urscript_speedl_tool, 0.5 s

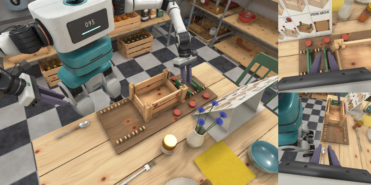R -325 560 422, 49 82 30, 52 0 -86, 27. L 291 693 657, 22 91 -36, -85 0 -52, 27. Base. Camera 801, 1 77 64, 100 -1 0

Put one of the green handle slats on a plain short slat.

speedl(in_tool([0.000, 0.000, 0.000, 0.00, 0.00, 0.00]), a=5) # right
rq_move(201) # right
speedl(in_tool([-0.051, 0.001, 0.107, 0.00, 0.00, 0.00]), a=5) # left
rq_move(201) # left
set_base([0.000, 0.000, 0.000])
